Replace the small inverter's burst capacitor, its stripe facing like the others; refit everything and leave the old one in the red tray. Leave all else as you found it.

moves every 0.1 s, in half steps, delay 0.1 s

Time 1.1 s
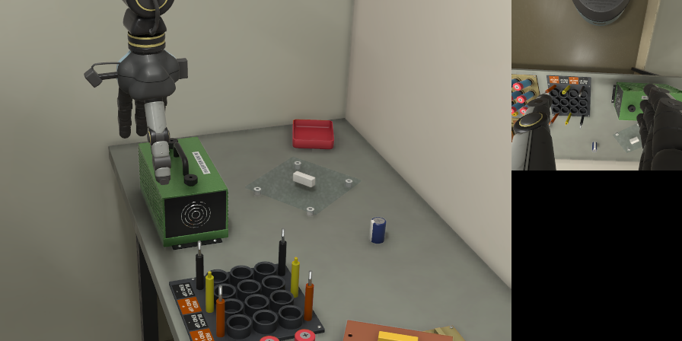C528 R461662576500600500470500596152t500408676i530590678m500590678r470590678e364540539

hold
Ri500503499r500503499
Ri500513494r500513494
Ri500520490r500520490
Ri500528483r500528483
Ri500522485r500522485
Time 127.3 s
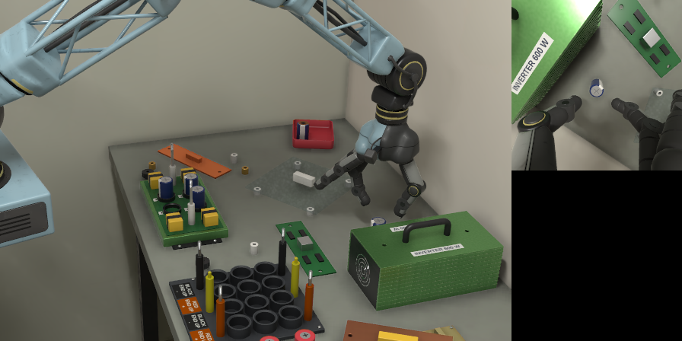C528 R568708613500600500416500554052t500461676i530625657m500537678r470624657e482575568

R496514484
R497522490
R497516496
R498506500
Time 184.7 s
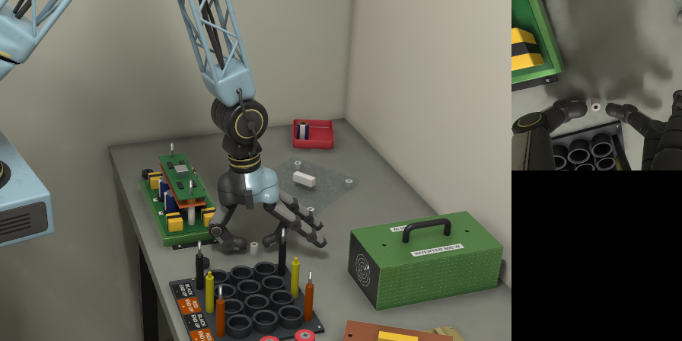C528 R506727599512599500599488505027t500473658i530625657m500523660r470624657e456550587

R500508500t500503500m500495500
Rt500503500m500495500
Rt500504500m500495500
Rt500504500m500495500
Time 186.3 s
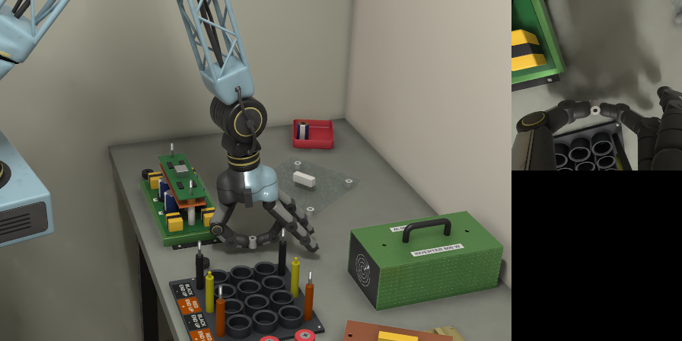C528 R505723599512599501599488506010t500479658i530606670m500513659r470606671e453547587

R449426528500488500500i500492505r500495503
R436428534500486500500i500493504r500495503
R431428540500484500500r500497501
R429430541500484502500r500499500
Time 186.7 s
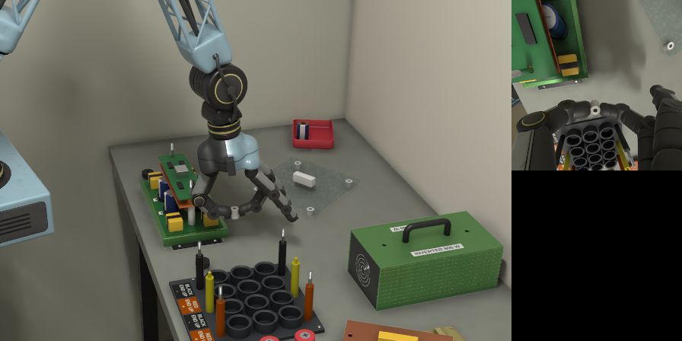C528 R494708606513599502598487515010t500479658i530598675m500513659r470601674e435536585

R431432538500484502500r500498501
R435436536500484502500i500499500r500496502
R442444533500486502500
R452456529500488502500
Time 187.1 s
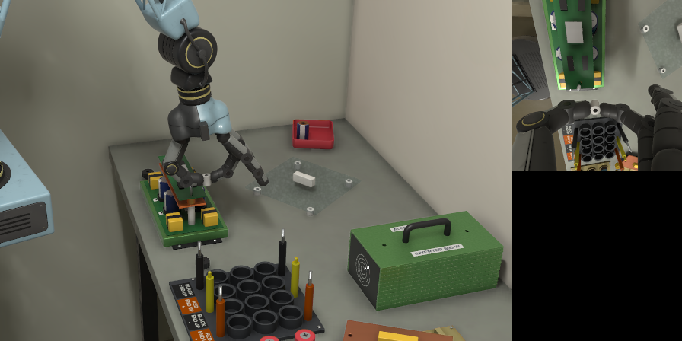C528 R481695614513599503596487525010t500479658i530596676m500513659r470598675e417529582

R465478521500490502500i500498500r500498501
R476494514500494502500
hold
R498502502
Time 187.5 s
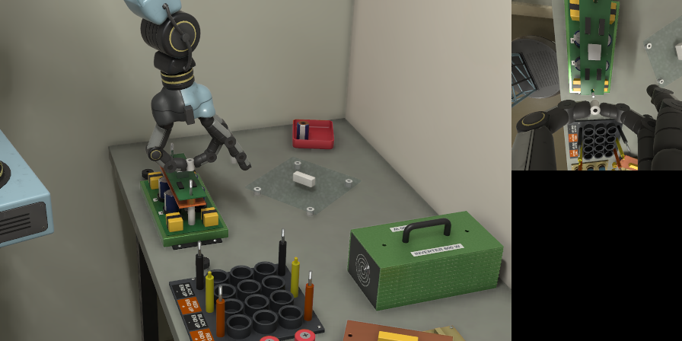C528 R475692617512599503595488530010t500479658i530594676m500513659r470597676e411527581

hold
hold
hold
hold
hold
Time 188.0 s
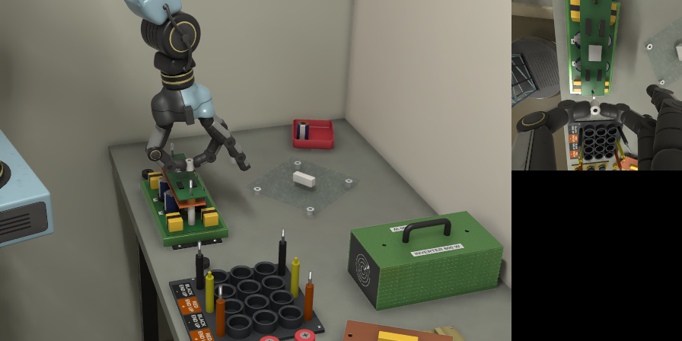C528 R475692617512599504595488530010t500479658i530594676m500513659r470597676e412527581

R500502500
R500506500
R500510500498500502500
R502512500
R502512500499500504500
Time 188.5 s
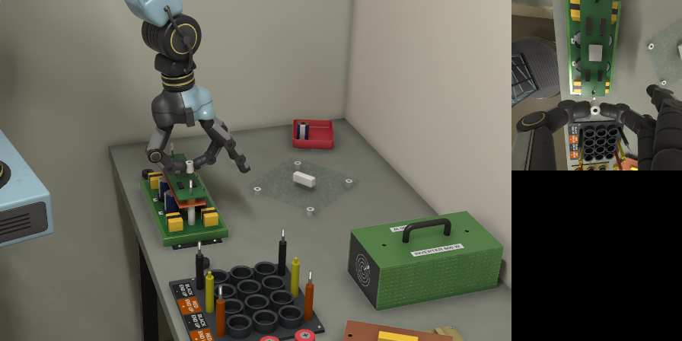C528 R475694617511599503595489530010t500479658i530594676m500513659r470597676e413527581

R502512500
R502512500499500504500
R500512500
R500512500
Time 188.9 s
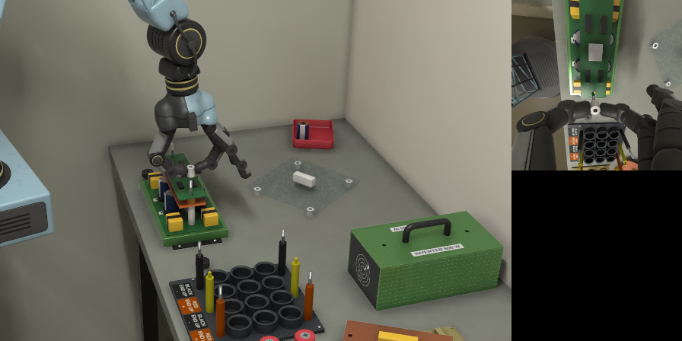C528 R476696617508600502595492530010t500479658i530594676m500513659r470597676e417529583

R500512500
R500510500
R500512500
R500512500
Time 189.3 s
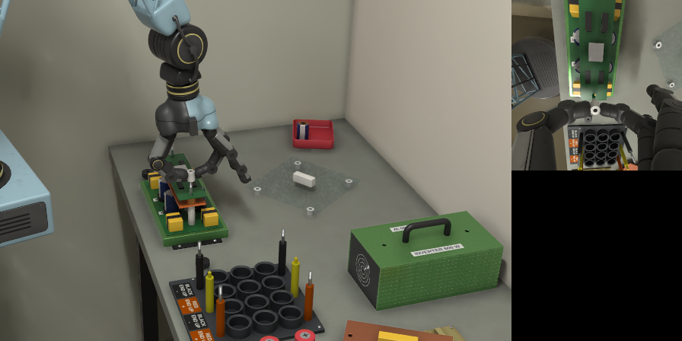C528 R476699617508600502595492530010t500479658i530594676m500513659r470597676e420530584

R500512500
R500512500
R498512500
R500512500
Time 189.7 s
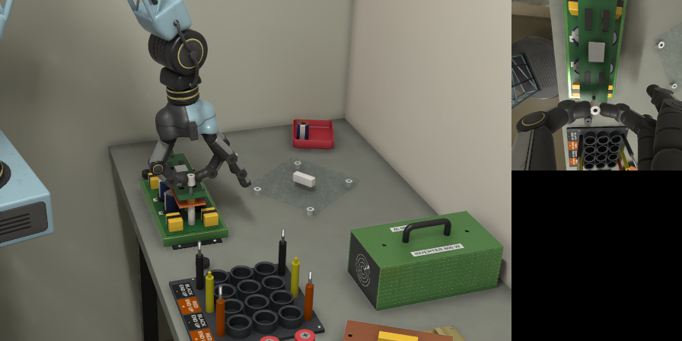C528 R476701617508600502595492530010t500479658i530594676m500513659r470597676e421531585

R500512500
R500512500
R500512500
R500512500
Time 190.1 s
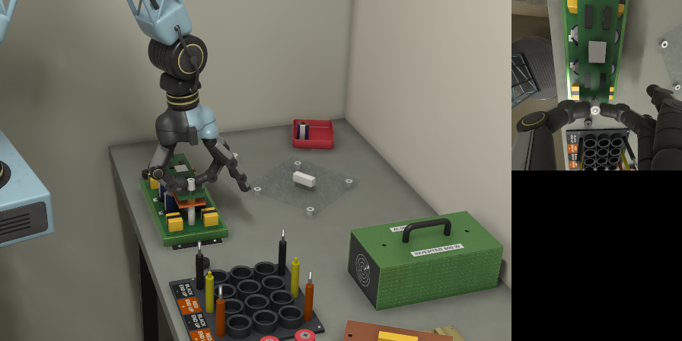C528 R476704617508600502595492530010t500479658i530594676m500513659r470597676e424532587

R500512498
R500512500
R500510500
hold
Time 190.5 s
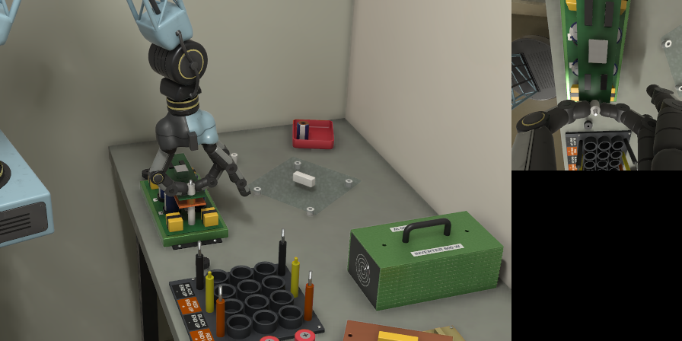C528 R476706617508600502595492530010t500479658i530594676m500513659r470597676e427533588

hold
hold
R500500500500498500500t500504498m500494497
Rt500501500m500499500
Rt500499500m500501500
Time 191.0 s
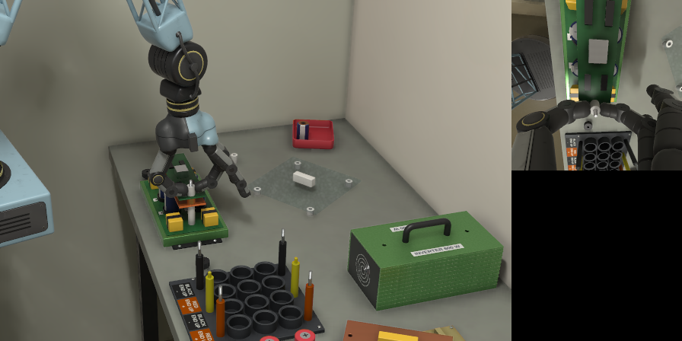C528 R476707617508600502595492531011t500479658i530594676m500513659r470597676e427533588

hold
R500500500t500499500
Rt500499500m500500499
R500498500t500495500i500504498m500505500r500504498
